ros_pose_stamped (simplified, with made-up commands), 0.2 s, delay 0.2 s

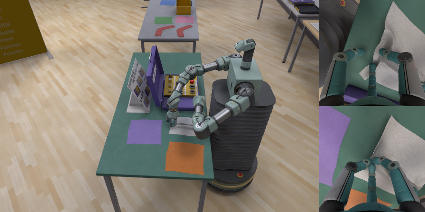R 516 149 18, 4 0 -100, -100 0 -4, 1, tips 0 -6 147, 10 6 147, -7 4 145. L 312 148 16, -7 0 -100, 50 86 -4, 40, tips 0 27 146, 24 -14 147, -26 -13 146. Base. Camera 475 1464 1354, 8 -75 -66, -100 -7 -4
right_pose: {position: {x: 0.5160, y: 0.1488, z: 0.0179}, orientation: {x: -0.708, y: 0.705, z: -0.014, w: 0.014}}
right_gripper: {position: 0.0011}
right_thumb: {thumb_x: 0.0000, thumb_y: -0.0060, thumb_z: 0.1470}
right_index: {index_x: 0.0096, index_y: 0.0058, index_z: 0.1472}
right_middle: {middle_x: -0.0072, middle_y: 0.0045, middle_z: 0.1452}
left_pose: {position: {x: 0.3120, y: 0.1475, z: 0.0159}, orientation: {x: -0.260, y: -0.965, z: 0.010, w: 0.035}}
left_gripper: {position: 0.0403}
left_thumb: {thumb_x: 0.0000, thumb_y: 0.0274, thumb_z: 0.1462}
left_index: {index_x: 0.0242, index_y: -0.0141, index_z: 0.1466}
left_middle: {middle_x: -0.0260, middle_y: -0.0132, middle_z: 0.1463}
base: {forward: 0.0000, left: 0.0000, turn_left: 0.000}

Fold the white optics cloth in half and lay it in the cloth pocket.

right_pose: {position: {x: 0.5166, y: 0.1477, z: 0.0147}, orientation: {x: -0.708, y: 0.706, z: -0.014, w: 0.013}}
right_gripper: {position: 0.0382}
right_thumb: {thumb_x: 0.0000, thumb_y: 0.0235, thumb_z: 0.1255}
right_index: {index_x: -0.0264, index_y: -0.0151, index_z: 0.1141}
right_middle: {middle_x: 0.0237, middle_y: -0.0134, middle_z: 0.1163}
left_pose: {position: {x: 0.3132, y: 0.1478, z: 0.0142}, orientation: {x: -0.258, y: -0.965, z: 0.008, w: 0.035}}
left_gripper: {position: 0.0426}
left_thumb: {thumb_x: 0.0000, thumb_y: 0.0276, thumb_z: 0.1467}
left_index: {index_x: 0.0249, index_y: -0.0140, index_z: 0.1467}
left_middle: {middle_x: -0.0297, middle_y: -0.0114, middle_z: 0.1474}
base: {forward: 0.0000, left: 0.0001, turn_left: 0.000}
